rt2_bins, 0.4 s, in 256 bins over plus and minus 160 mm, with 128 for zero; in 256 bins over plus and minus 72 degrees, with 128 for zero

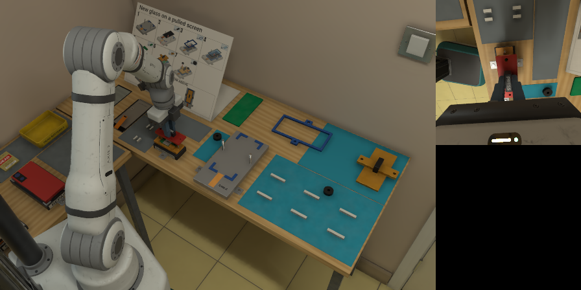R 433 303 90, 1 0 -100, 95 30 1, 13. Camera 26 -551 1063, 38 55 -75, 80 -61 -4

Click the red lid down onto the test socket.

0 123 133 117 128 128 128 241
